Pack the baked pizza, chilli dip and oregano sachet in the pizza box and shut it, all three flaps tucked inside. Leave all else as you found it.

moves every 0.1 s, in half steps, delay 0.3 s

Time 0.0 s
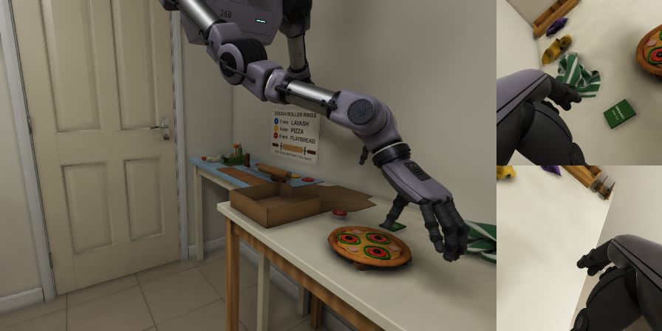C512 R575561366500600500553500415096t515488623i526605624m505606625r484606622l460602603e494480422 L609552480500600500446500584096t515512623i526395624m505394625r484394622l460398603e556483568

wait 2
R498500496498502499500
R495502491498506496500
R491506485498508493500
R487508480496512492500
R485508473495516491500
R482510468493518487500
R477510464493520482500
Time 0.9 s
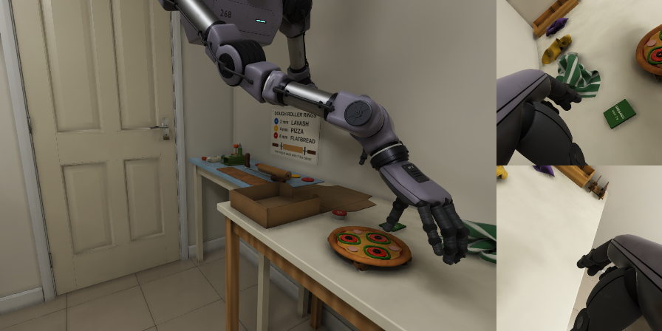C512 R573562364504600498548496413096t515488623i526605624m505606625r484606622l460602603e492481422 L609552479500600500446500584096t515512623i526395624m505394625r484394622l460398603e556483568

R472510461493522479500
R470508457492522478500
R467508452490524474500
R464508455490522470500
R461508455493522467500
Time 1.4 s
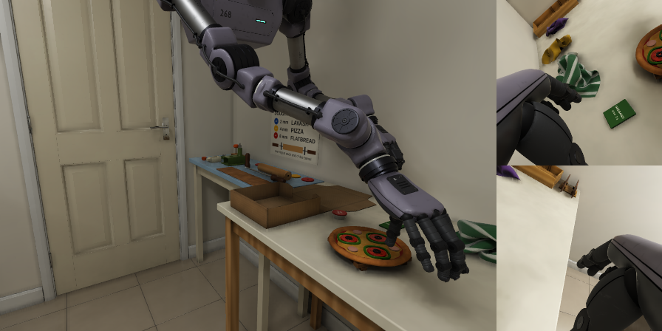C512 R569564355516598491532486406096t515488623i526605624m505606625r484606622l460602603e489483421 L609552480500600500446500584096t515512623i526395624m505394625r484394622l460398603e556483568

R459506455493520464500
R456504456494518462500
R455502463495514461500
R452502468499512459500
R448504472501508456500
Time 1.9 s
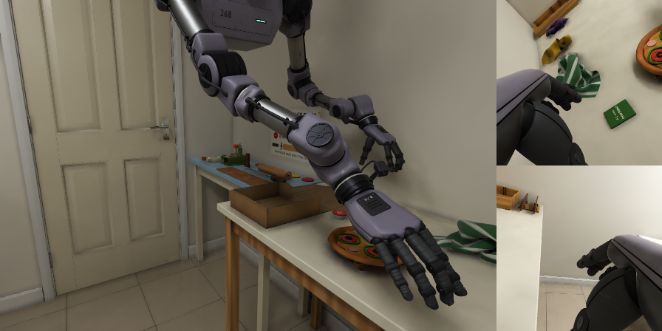C512 R559565341543587478506473404096t515488623i526605624m505606625r484606622l460602603e480488419 L609552479500600500446500584096t515512623i526395624m505394625r484394622l460398603e556483568

R443504476505506458500
R434506477508504461500
R427508479513502464500
R448492485515492461500e458512495
R503448502514476453500
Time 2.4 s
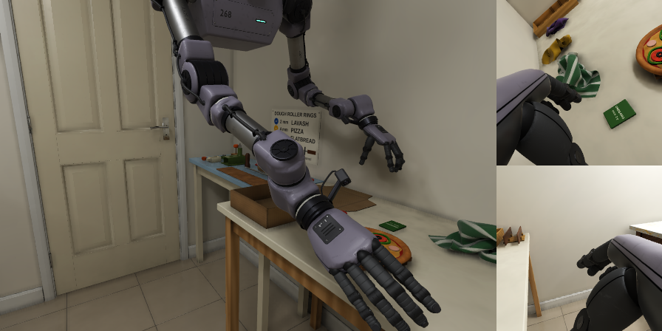C512 R546565334570567476489476404096t515488623i526605624m505606625r484606622l460602603e469493419 L609552480500600500446500584096t515512623i526395624m505394625r484394622l460398603e556483568

R553412523515462451500
R562406538521454456500
R546418551530450468500
R530432556536452480500
R518446559542456492500
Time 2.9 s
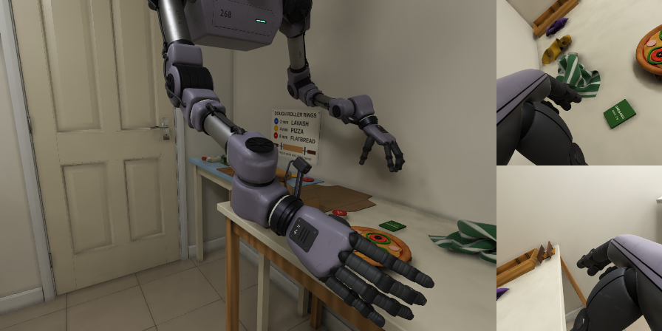C512 R548551338593537504507492401096t515488623i526605624m505606625r484606622l460602603e463495419 L609552480500600500446500584096t515512623i526395624m505394625r484394622l460398603e556483568

R504458554546460503500
R491468551550466514500
R480478543547474524500
R471486538548482532500
R462490529546490538500
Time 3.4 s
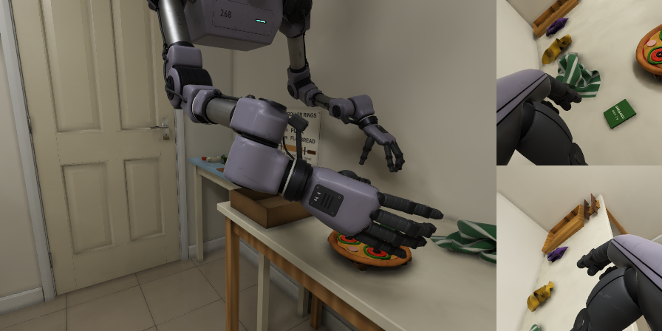C512 R552538352587522545540523411096t515488623i526605624m505606625r484606622l460602603e463496421 L609552480500600500446500584096t515512623i526395624m505394625r484394622l460398603e556483568

R456494521543498543500
R452496516540504546500
R449496511537510547500
R447494507533516546500
R446494501529520545500
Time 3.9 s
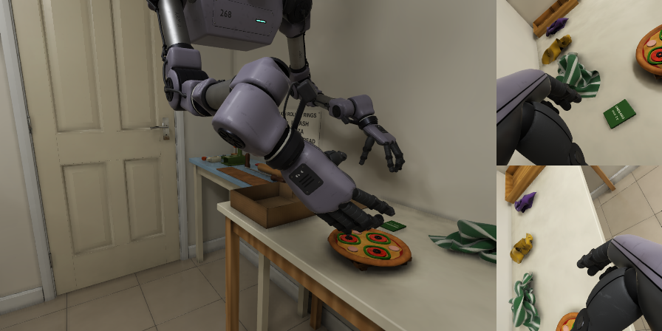C512 R540535361574526562529571436096t515488623i526605624m505606625r484606622l460602603e462497422 L609552479500600500446500584096t515512623i526395624m505394625r484394622l460398603e556483568

R447494500524524544500
R448492498519524540500
R453490499516524535500
R456490499514524531500
R463490499512522527500
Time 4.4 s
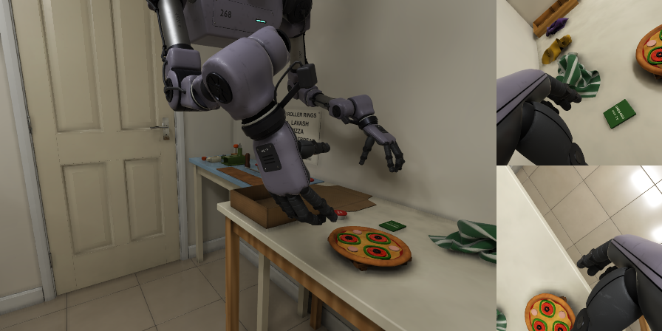C512 R526534362572540556486588455096t515488623i526605624m505606625r484606622l460602603e461497423 L609552479500600500446500584096t515512623i526395624m505394625r484394622l460398603e556483568

R467492500508518522500
R476494499507514518500
R483496499505512514500
R490496500503508510500
hold
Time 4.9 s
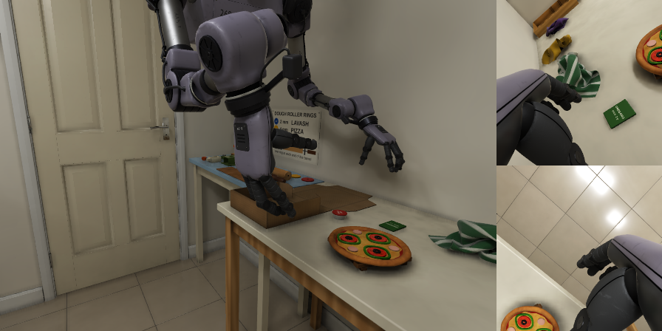C512 R516533361571552547458585468096t515488623i526605624m505606625r484606622l460602603e461497423 L609552480500600500446500584096t515512623i526395624m505394625r484394622l460398603e556483568

hold
L496498495500502500500
Rt500503501i500497501m500496500r500496500l501497501 L482492471494514501500
Rt500507501i499493501m500493500r501493500l501495503 L467486444490528503500
Rt500510501i499490501m500490500r501490500l502493503 L458482427488536503500
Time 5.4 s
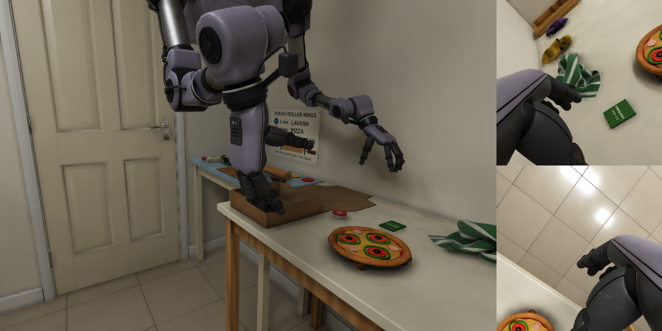C512 R515532361571555545453584471096t515488623i526605624m505606625r484606622l460602603e462497423 L609552479500600500447500584096t515512623i526395624m505394625r484394622l460398603e556483568

Rt500511500i499490500m500489500r501490500l501494503 L456482426488536503500
Rt500511500i499490500m500489500r501489500l501495502 L456482426488536503500
Rt500511500i499490500m500489500r501489500l501495502 L458482427488536503500
Rt500511500i499489500m500489500r501489500l502493502 L456482426486536505500
R498498499t500511500i499489500m500489500r501489500l502491502 L458482427486536505500
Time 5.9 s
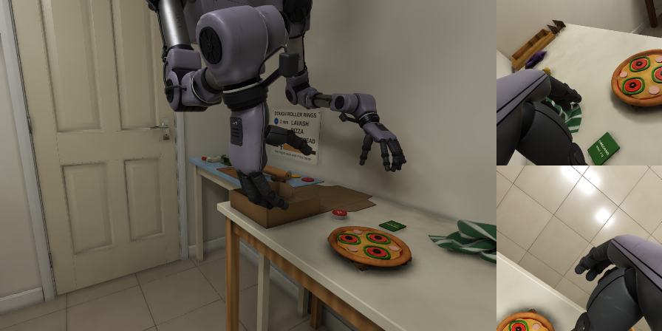C512 R515532361571555545454584471076t515501624i525592626m505593625r485593622l462594607e462497423 L598548462497600491472508596096t515512623i526395624m505394625r484394622l460398603e552491559

Rt500505500i499494500m500493500r501494500l502491501 L458482427488536503500
Rt500511499i500496499m500497499r500495500l502491500 L458482427488536503500
Rt500499500i500499500m500499500r500499500l500499500 L456484426488536503500
Rt500501500i500496500m500496500r500496500l500499500 L458484427488536503500
Rt500501500i500499500m500500501l501497500 L459482425488536506500
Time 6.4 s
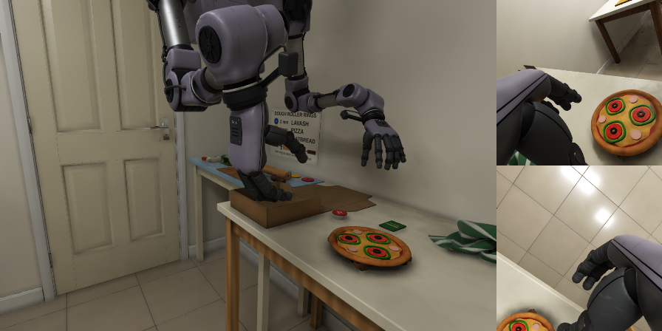C512 R515532361571555545454584471051t515514624i523579626m505579625r486580622l465582610e461497423 L588544445491598482501518598096t515512623i526395624m505394625r484394622l460398603e550498547

Rt501520497i499490499m500496499 L459482425488536506500
Rt500501500i500499500m500499500l500499500 L459482428488536503500
Rt500502500i500498500m500498500l500499500 L456482426488536503500
Rt499492501i500504500l500499500 L458482427488534503500
Ri500502500 L459482425488536503500
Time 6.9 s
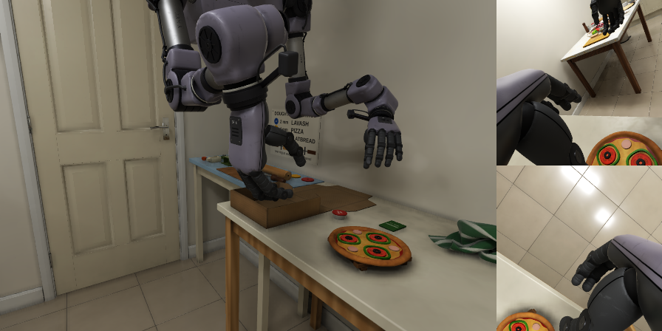C512 R515532361571555545454584471032t516527623i523572625m505576625r487576622l466577609e461497423 L575539424481595476534530589096t515512623i526395624m505394625r484394622l460398603e548504521

L459482425488536503500
L459482425488536503500
L459484425488536503500
L459484425489536504500
R500500500500500497500 L459482423488536503500
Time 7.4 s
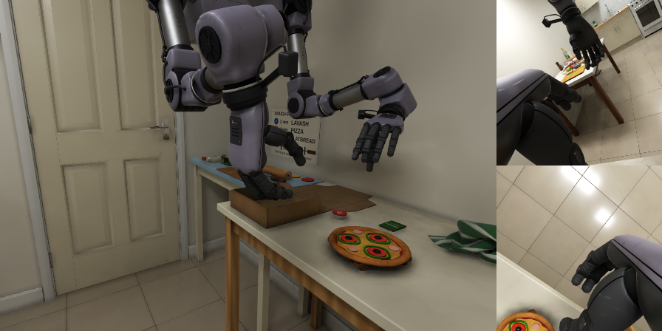C512 R515532361571555545454584471041t515519624i523575625m505575625r487576622l466576609e461497423 L564535405470592473559540570096t515512623i526395624m505394625r484394622l460398603e547503497

R501500498 L463482431489532501500
L474488455493520502500
hold
L499502502500500500500
L500502503
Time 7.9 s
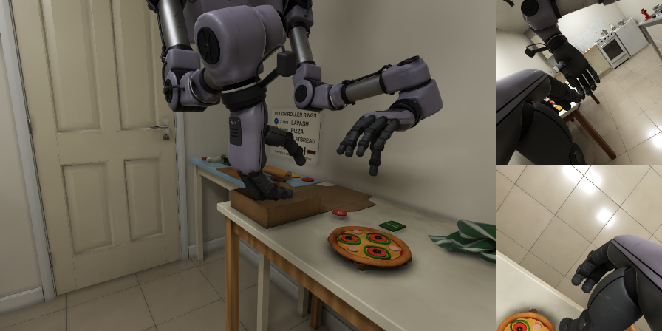C512 R515532361571554544455584471041t515519624i523575625m505575625r487575622l466576609e461497423 L554531387460588475575547547096t515512623i526395624m505394625r484394622l460398603e549495475

hold
B500497504
B500493511
B501488521
B501483529
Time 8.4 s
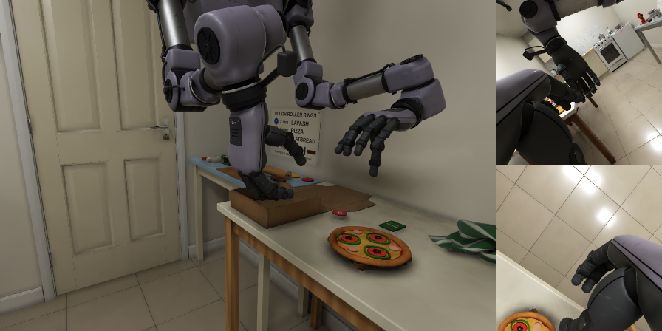C512 R515532361571554545455584471041t515519624i523575625m505575625r487575622l466576609e461497423 L554531388460588475575547547096t515512623i526395624m505394625r484394622l460398603e548495475

B502477537
B502473545
B503468552
B503464560
B504460565
